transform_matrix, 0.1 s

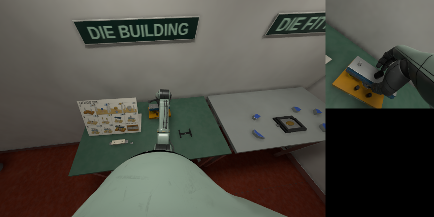R 709 -40 129, -1 0 -100, 100 4 -1, 51, tips 19 22 149, 31 92 150, 8 92 150, -14 51 68. Base. Head -6 52. Camera 105 -8 846, 61 -6 -79, -10 -99 0
matrix: -0.044 0.999 -0.006 0.709 0.999 0.044 0.004 -0.040 0.004 -0.006 -1.000 0.129; gripper: 0.051; thumb: 0.019 0.022 0.149; index: 0.031 0.092 0.150; middle: 0.008 0.092 0.150; ring: -0.014 0.051 0.068
base: 0.000 0.000 0.000
head: -0.101 0.909

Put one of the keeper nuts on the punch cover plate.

matrix: -0.044 0.999 -0.006 0.709 0.999 0.044 0.004 -0.040 0.004 -0.006 -1.000 0.154; gripper: 0.050; thumb: 0.019 0.021 0.149; index: 0.031 0.090 0.150; middle: 0.008 0.090 0.150; ring: -0.014 0.048 0.076
